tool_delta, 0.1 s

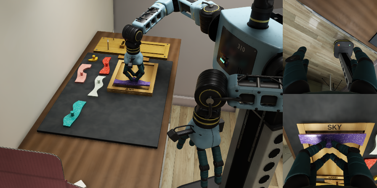R -13 784 1229, 5 100 6, -99 4 15, 7, tips 19 -14 130, 19 9 131, -19 5 130, -19 -5 130. L 157 594 540, 0 100 0, -34 0 94, 112, tips 19 66 131, 19 -66 131, -19 -66 131, -19 66 131. Base. Camera 858, 1 58 81, 100 -2 0

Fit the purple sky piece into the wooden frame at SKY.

R502503507500497500493t500511496i500483492m500484492r500516492 B500500500
